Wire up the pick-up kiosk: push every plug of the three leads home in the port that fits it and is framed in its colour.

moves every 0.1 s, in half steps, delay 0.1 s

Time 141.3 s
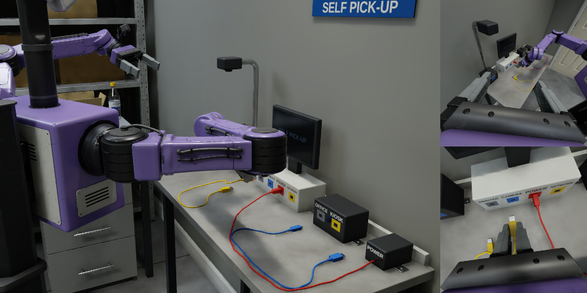C518 R526624552552582526543501410015e524572455 L440548616580539455447511416094e328539594

R579528394
R567530419498498499500
R550528454
R538522477
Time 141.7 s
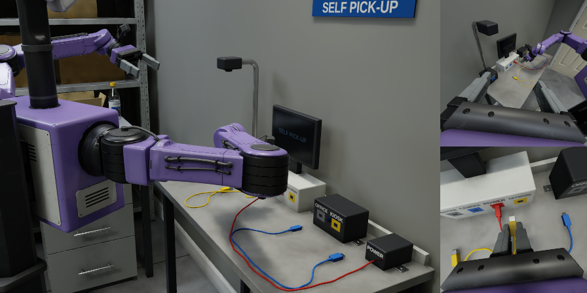C518 R537627536552582525543501410015e521573439 L440548616580539455447511416094e328539594

R525514494500500500500
R519508503
R513502506
R508500505
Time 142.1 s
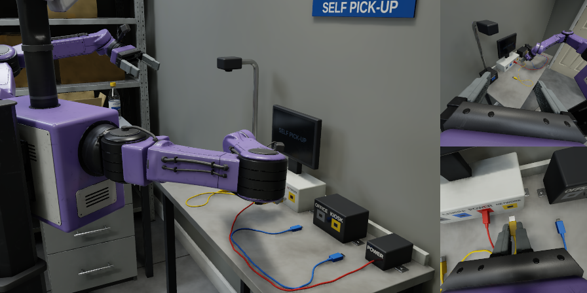C518 R543630533552582526544500410015e520573436 L440548616580539455447511416094e328539594

hold
R502500501
hold
hold
hold
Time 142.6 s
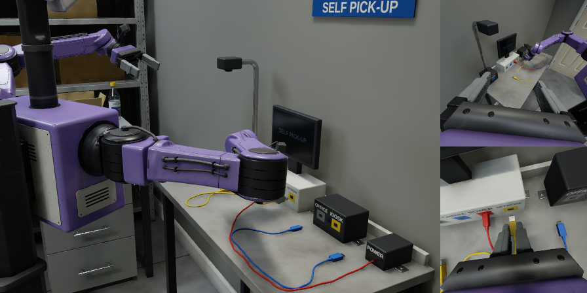C518 R543630534552582526544500410015e520573437 L440548616580539455447511416094e328539594

R502500501
R507498504
R512498507500498500500
R520498510
R523500512
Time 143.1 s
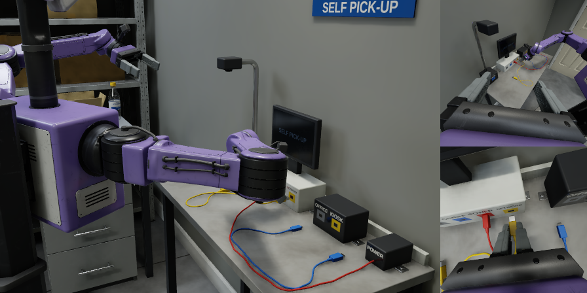C518 R545630534552582526544500410015e520573437 L440548616580539455447511416094e328539594

R525500513
R526500514
R526500514
R529500514501500498500
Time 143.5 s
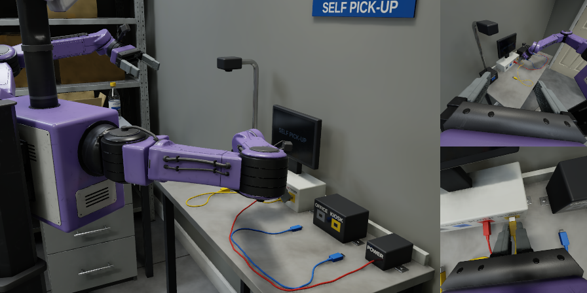C518 R548630536551582526545500411015e520573439 L440548616580539455447511416094e328539594

R531502515502500497500
R533502516
R531502515
hold
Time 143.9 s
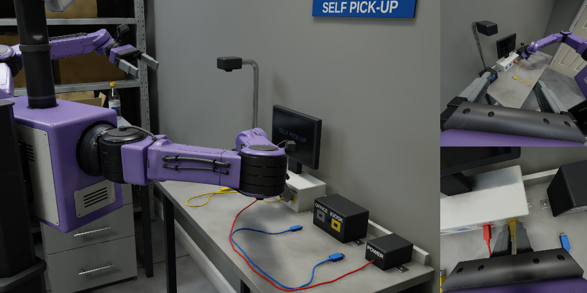C518 R550630537550583525545500411015e521573440 L439547616580539455447511416094e328539594

R521502508
R514502504
R506500501502500497500
R501500498
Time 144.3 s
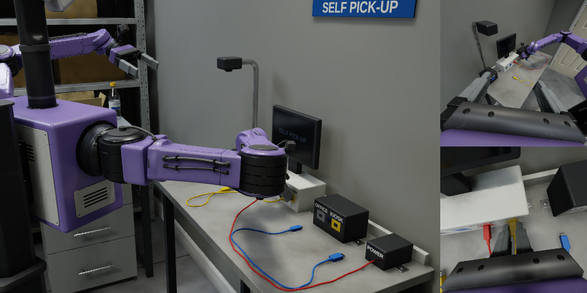C518 R550630537551582526545500411015e521573440 L439548616580539455447511416094e328539594

R498500499
hold
hold
hold
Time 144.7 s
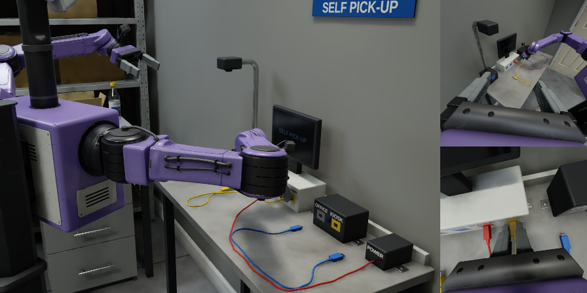C518 R550630537551582526545500410015e521573440 L440548616580539455447511416094e328539594

hold
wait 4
R498500499500500500514
hold
hold
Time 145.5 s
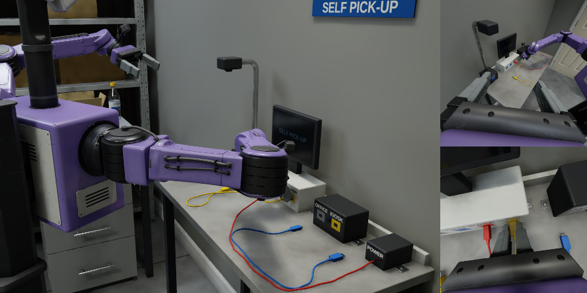C518 R550631537552582526545500410020e521573440 L440548616580539455447511416094e328539594

hold
R498496499500500500521
R495490497
R490478494
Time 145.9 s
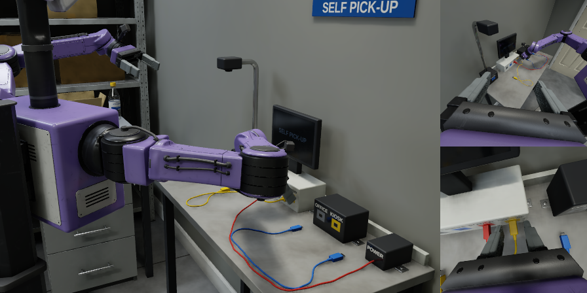C518 R549630537551582526545500410050e521573439 L440548616580539455447511416094e328539594

R485464490
R484454480
R487450468
R501456442
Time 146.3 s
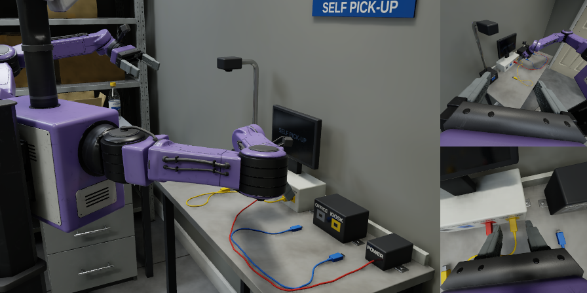C518 R548626535552582526545500411050e520572438 L440548616580539455447511416094e328539594

R519470413
R538484382499500502500
R549494361e426510378
R558500347e411506378
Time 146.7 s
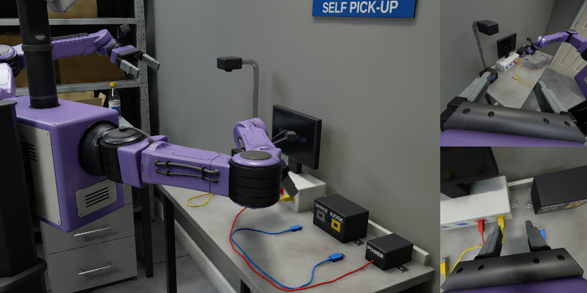C518 R549620524551582526545501411050e515572426 L440548617580539455447511416094e328539594

R561502342497500501500
R562506341
R561512342497502501500
R559518350499502502500
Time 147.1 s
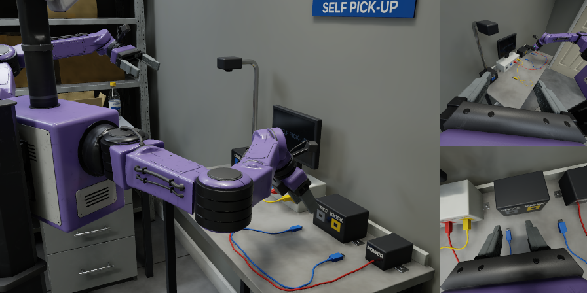C518 R559621496551582525545500411050e496574404 L440548616580539455447511416094e328539594

R553526363
R541528389499500502500
R528530421
R517524454
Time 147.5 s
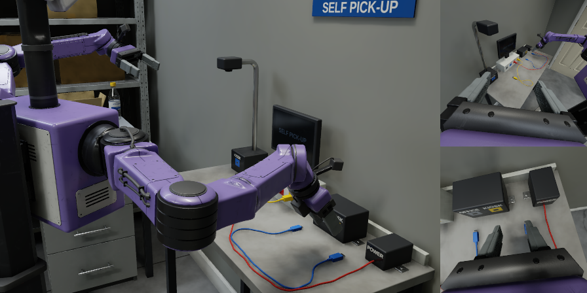C518 R567624475550583525544500410050e485575397 L440548616580539455447511416094e328539594

R508518479
R504510493
R501506498
hold
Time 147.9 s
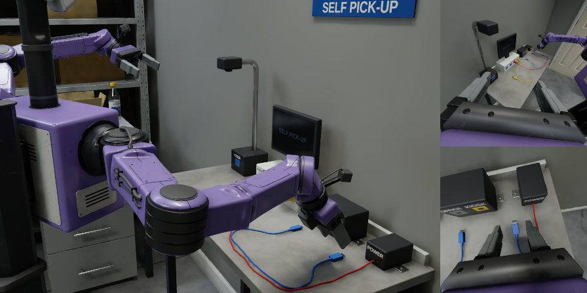C518 R569627471550583525544500410050e484576397 L440548616580539455447511416094e328539594

hold
hold
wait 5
R501504503500500500482
R501512503
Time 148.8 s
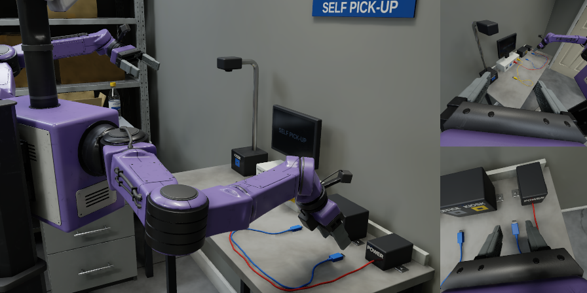C518 R569627471550583525544500410050e484576397 L440548616580539455447511416094e328539594

R501526503500502500500
R500538500
R500546500
R500550500
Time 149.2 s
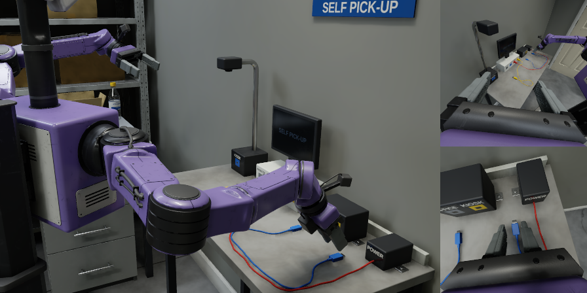C518 R569631472550583524544500410032e484576397 L440548616580539455447511416094e328539594

R500542500
R499530502
R499516502
R500506500500500500468
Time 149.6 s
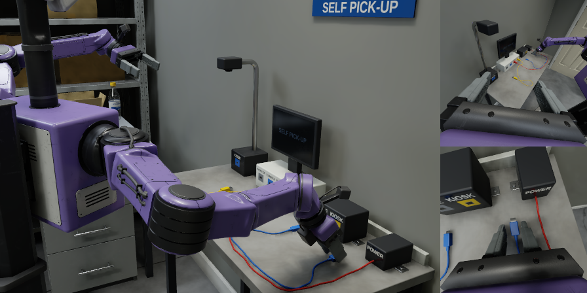C518 R569638472550583524544500410032e485576398 L440548616580539455447511416094e328539594

R500502500
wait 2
R500500500
R500494500
R500484500
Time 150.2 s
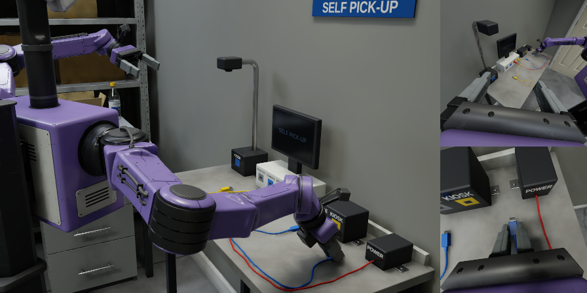C518 R569638472550583524543500410017e486576398 L440548616580539455447511416094e328539594

R499464502
R497446505
R490432520
R481430538
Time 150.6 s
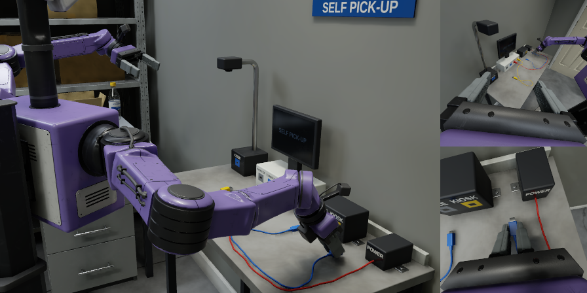C518 R569633472550583524544500410017e485575397 L440548616580539455447511416094e328539594

R466442569
R453460598
R436478628
R425490649
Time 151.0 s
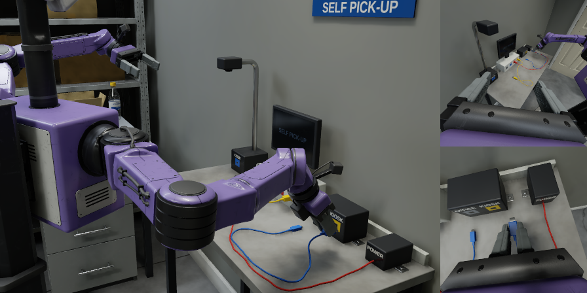C518 R563624483550583524543500410017e491574401 L440548616580539455447511416094e328539594

R418496664
R415500669
R414500670
R414500670
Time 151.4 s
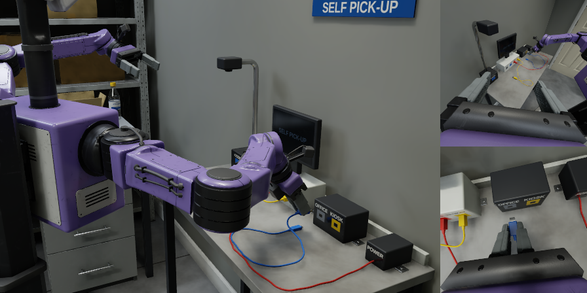C518 R553623505550583524543500410017e503573411 L440548616580539455447511416094e328539594

R414500670
R415502669
R418508661
R425514649
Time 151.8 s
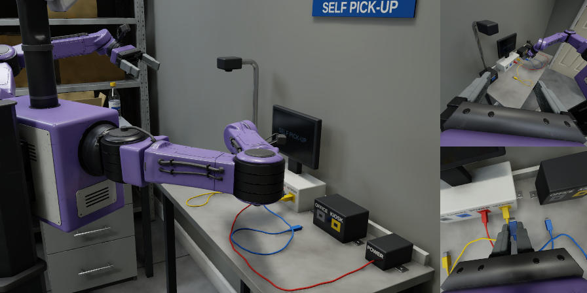C518 R538624535550583524543499410017e522572443 L440548616580539455447511416094e328539594

R442522626502498501500e519502642
R461528600e505508612
R481528568e499514573
R498524544
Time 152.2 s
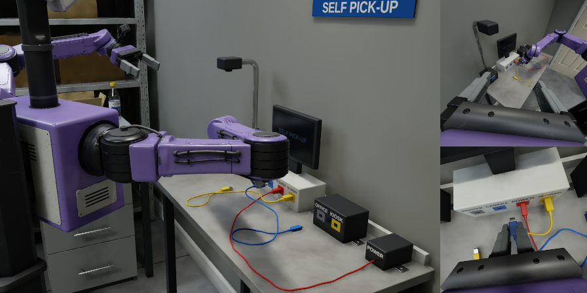C518 R530627554550583524544499410017e524571460 L440548617580539455447511416094e328538594

R510516525
R515508514
R512504507
R510500504
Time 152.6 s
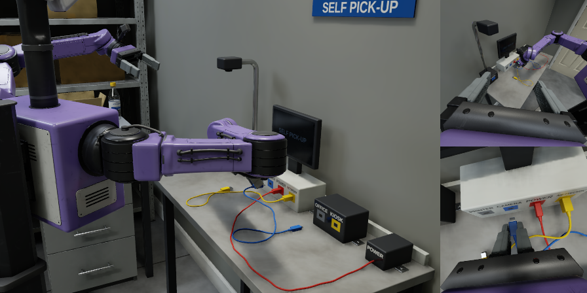C518 R530630560550583524544500410017e524573466 L440548616580539455447511416094e328538594

hold
hold
hold
hold
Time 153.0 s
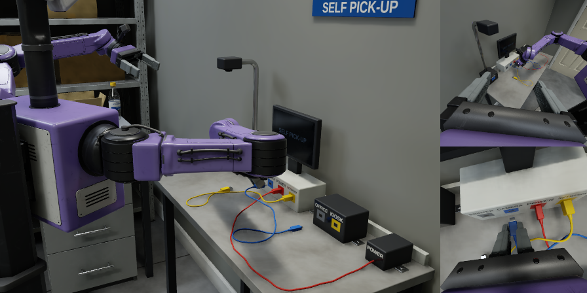C518 R532630560550583525544500410017e524573466 L440548616580539455447511416094e328539594

hold
R503500499
R508500503
R513500506
R518500509
R520500510499500497500
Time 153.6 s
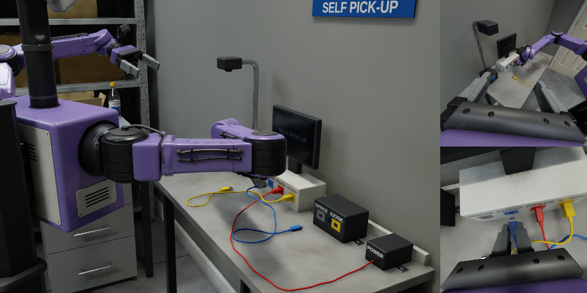C518 R533630561550583525544500410017e524573466 L440548616580539455447511416094e328539594

R523500512
R523500512
R523500512
R528502513501500498500
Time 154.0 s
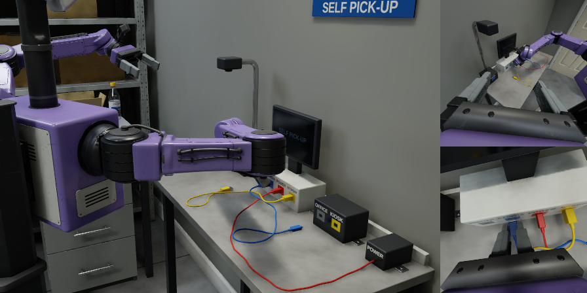C518 R536630562550583524544499410017e524573467 L440548616580539455447511416094e328538594

R531502515502500497500
R533502516503500495500
R528502513
hold
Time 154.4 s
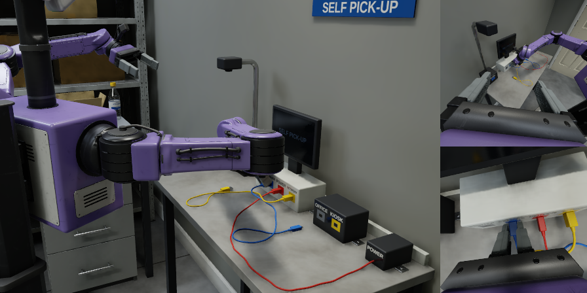C518 R537630563549584524544499410017e524573468 L439547616580539455447511416094e328539594

R522502509
R516502505502500497500
R508502503
R503502499
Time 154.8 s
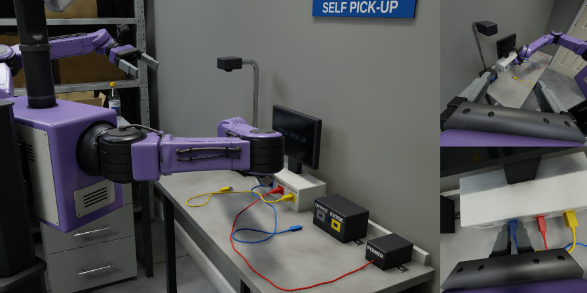C518 R537630563549584524544499410017e524573468 L439547616580539455447511416094e328539594

R501500498
R500500500501500498500
hold
hold
hold
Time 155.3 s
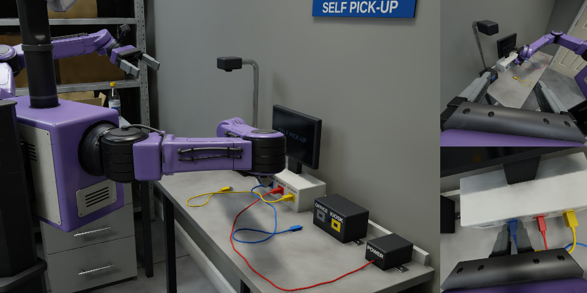C518 R537630563550583524544499410017e524572468 L440548616580539455447511416094e328539594

R500500500500500500514
hold
hold
hold
R500500500500500500519
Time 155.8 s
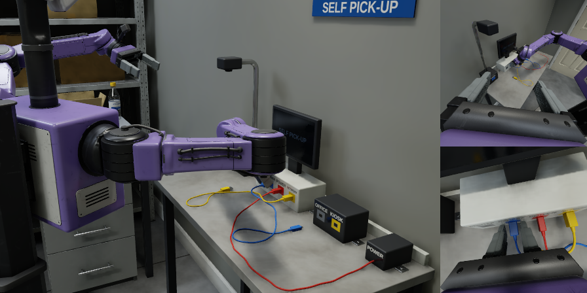C518 R537630563550583524544499410031e524572468 L440548616580539455447511416094e328539594

R497494498
R493486496e499502494
R485472493
R476460492
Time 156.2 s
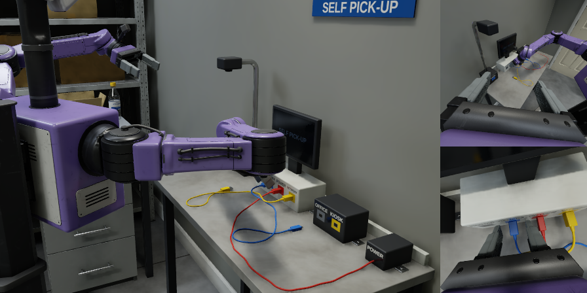C518 R537629563550583524544499410050e524572468 L440548616580539455447511416094e328539594

R456454498
R434456508
R409474521500502500500e494486548
R393496532500504500500e489492571
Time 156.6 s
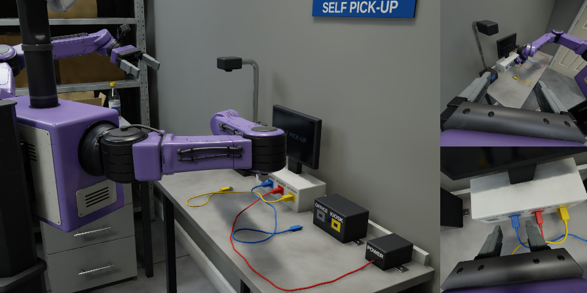C518 R529622563550583525544500410050e524569470 L440548616580539455447511416094e328538594

R387516537500506500500e484496582
R389526541501506503500e479498586
R405530535501506503500e478500576
R428526528e481506561
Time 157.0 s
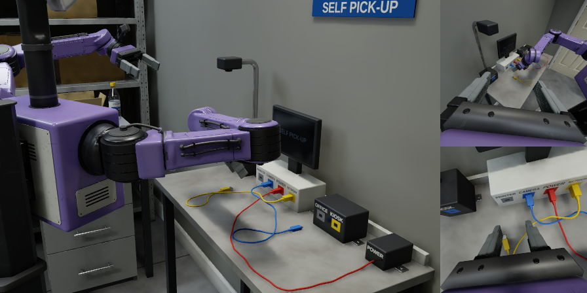C518 R514623568551583523542500409050e522569480 L440548616580539455447511416094e328539594

R457520516
R480514506500502500500
R494510501
hold
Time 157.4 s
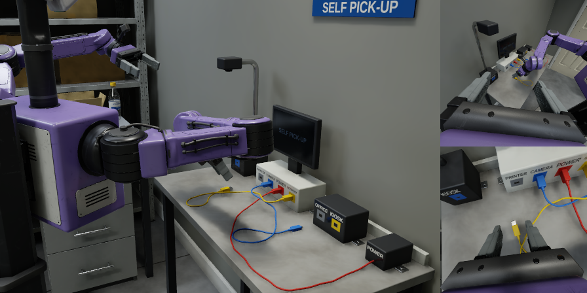C518 R505627572551583523540500408050e519570488 L440548616580539455447511416094e328538594

hold
hold
hold
R499504497500494500480
R499512497500490500500
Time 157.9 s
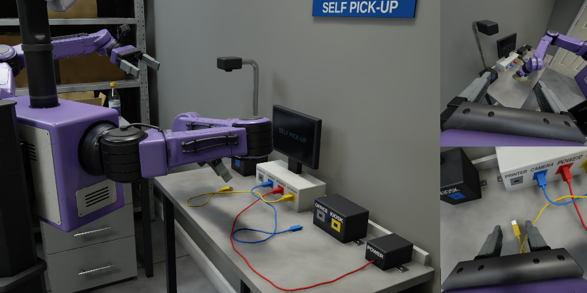C518 R505628572551583522540500408050e519570488 L440548616580539455447511416094e328538594

R500526496500482500500
R500538496500478500500
R500546496500476500500
R500548496500480500500
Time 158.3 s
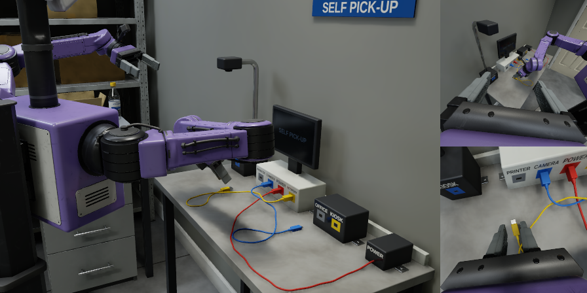C518 R505631571549583526547500412030e520572486 L440548616580539455447511416094e328538594

R501540498e504526486
R501530498
R500516500
R500508500500500500470
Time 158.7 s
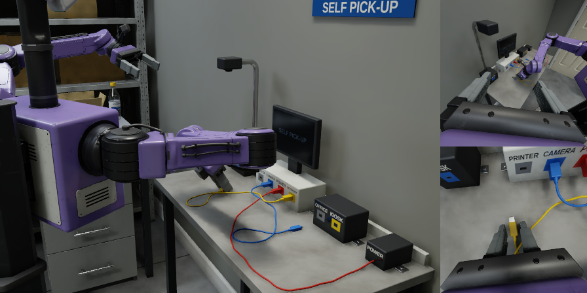C518 R505638571546583530554500416030e521576483 L440548616580539455447511416094e328539594

hold
hold
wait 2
R505500503
R514498509
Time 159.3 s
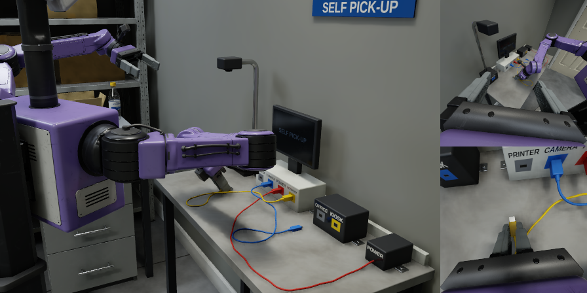C518 R505638571546583530554500416015e521576483 L440548616580539455447511416094e328538594

R529494521
R543488529
R553484536
R555480537e499500502
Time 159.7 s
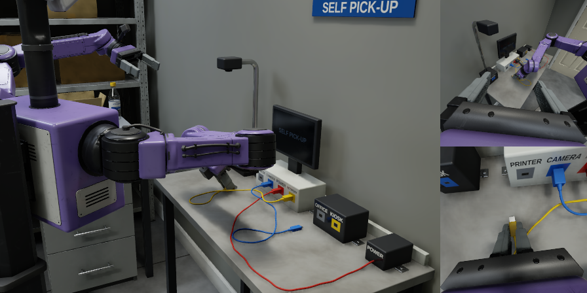C518 R510637575546584530554500416015e521575484 L440548616580539455447511416094e328539594

R547470530
R535462520
R523452505
R519448488
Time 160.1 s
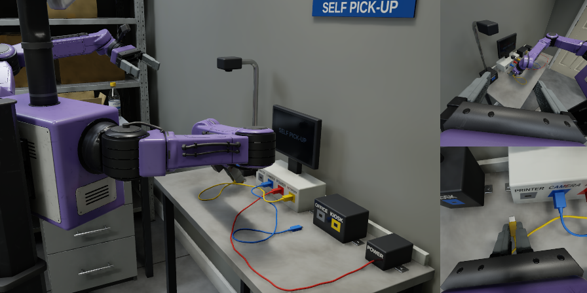C518 R517632578546583530554500416015e521574484 L440548616580539455447511416094e328538594

R522448462500502500500
R532454435e517484428
R547468402500504500500e522494393
R562484376500506500500
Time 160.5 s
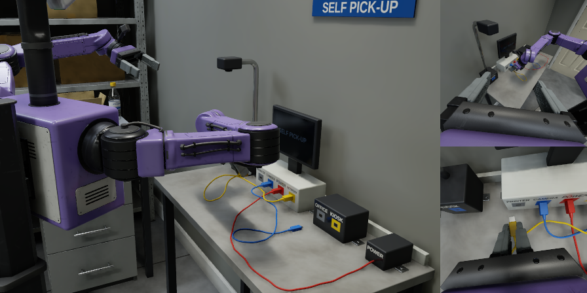C518 R520625572547583530554500416015e522571479 L440548617580539455447511416094e328538594

R573494354
R577500340499506502500
R579500332499506502500
R581500329497508501500
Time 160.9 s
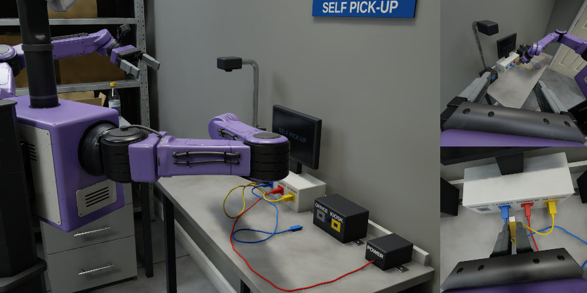C518 R533624546547583529551501414015e523571448 L440548616580539455447511416094e328538594

R582502327498508499500
R582502327498508499500
R581502329
R579504332500506500500e400508359
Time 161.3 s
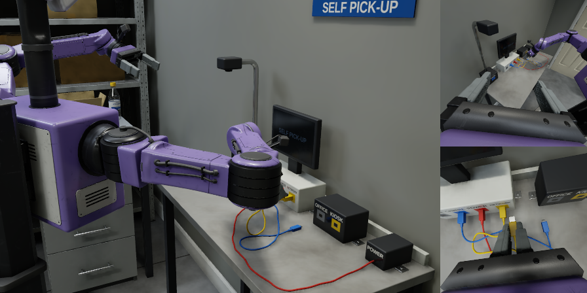C518 R546624519549583527548501412015e512573421 L440548616580539455447511416094e328538594

R576510342500506500500
R570518358500506500500
R562524386
R552530417498504499500
